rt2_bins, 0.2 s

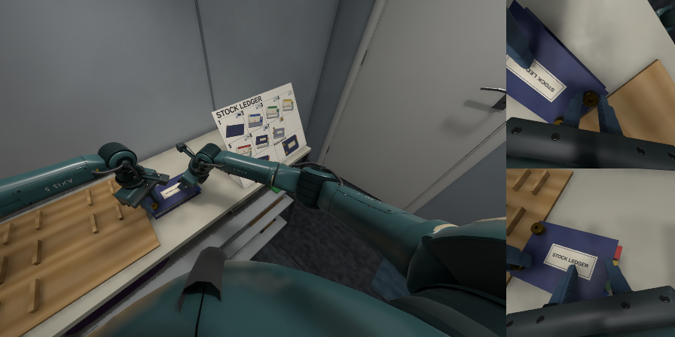R 570 143 42, 33 56 -76, 86 -50 0, 44. L 482 238 44, 0 1 -100, -89 46 0, 24. Base. Camera 109 -17 521, 70 -15 -70, -21 -98 0

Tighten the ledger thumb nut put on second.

0 128 128 128 128 128 128 153 128 128 128 128 129 37 217 128 128 128
